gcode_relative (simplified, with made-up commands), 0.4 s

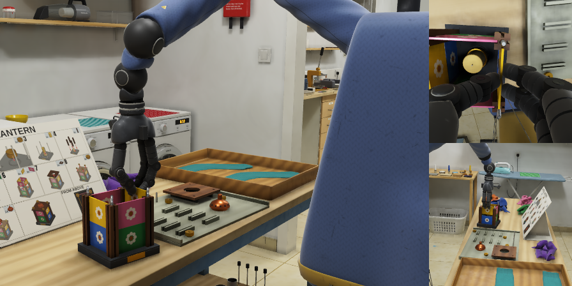R 643 86 158, 0 -4 -100, -17 -98 4, 0, tips 0 -10 176, 15 10 178, -15 10 178. Camera -242 975 506, 58 -79 -19, -80 -59 2

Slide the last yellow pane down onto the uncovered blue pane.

G91 G1 X-0.9 Y0.4 Z-12.8 A0.0 B0.0 C0.0 S0.2
